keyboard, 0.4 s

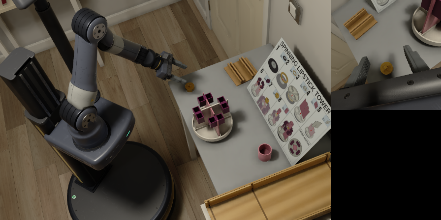R -156 1490 1130, 74 67 -5, -7 0 -100, 68. Base. Camera 1636, -13 83 53, 99 15 0

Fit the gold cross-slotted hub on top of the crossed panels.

> a7 f64 w24 e4
